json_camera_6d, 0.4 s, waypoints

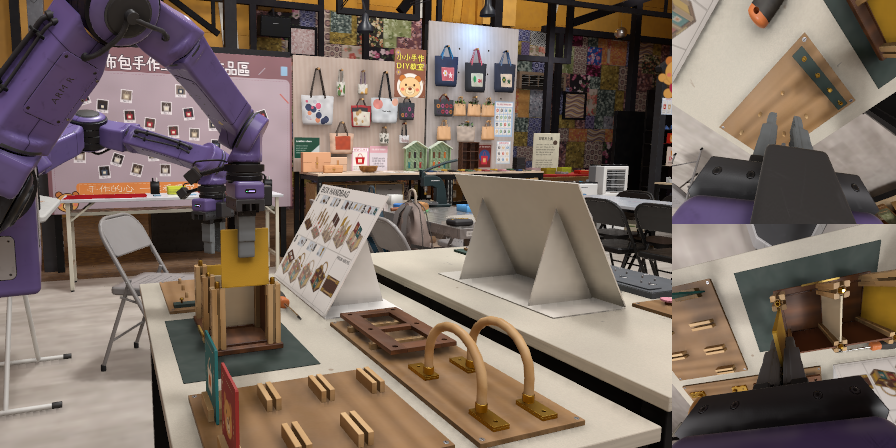R -161 46 993, -1 99 13, -36 -12 92, 7. L -299 58 1372, 0 99 13, -55 11 -82, 22. Base. Camera 363, 0 -99 -14
{"right": {"position": [-0.161, 0.046, 0.993], "rotation": [-0.931, 0.038, -0.362, -0.364, -0.125, 0.923], "gripper": 0.007}, "left": {"position": [-0.299, 0.058, 1.372], "rotation": [0.833, 0.074, -0.549, -0.554, 0.113, -0.825], "gripper": 0.022}, "base": [0.000, 0.000, 0.000]}

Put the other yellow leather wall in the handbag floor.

{"right": {"position": [-0.161, 0.094, 0.999], "rotation": [-0.931, 0.039, -0.362, -0.364, -0.125, 0.923], "gripper": 0.000}, "left": {"position": [-0.299, 0.058, 1.372], "rotation": [0.833, 0.074, -0.549, -0.554, 0.113, -0.825], "gripper": 0.022}, "base": [0.000, 0.000, 0.000]}
